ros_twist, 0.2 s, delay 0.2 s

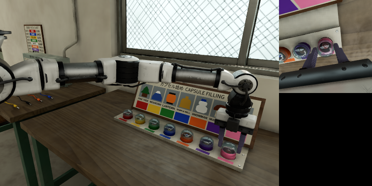R 740 -452 51, 0 -1 -100, 3 -100 1, 48. Base. Camera 137 -526 416, 75 58 -33, 62 -79 2

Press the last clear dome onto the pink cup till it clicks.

twist: {linear: {x: 0.001, y: 0.001, z: -0.014}, angular: {x: 0.00, y: 0.00, z: 0.00}}
gripper: {position: 0.041}
cmd_vel: {linear: {x: 0.000, y: 0.000}, angular: {z: 0.00}}
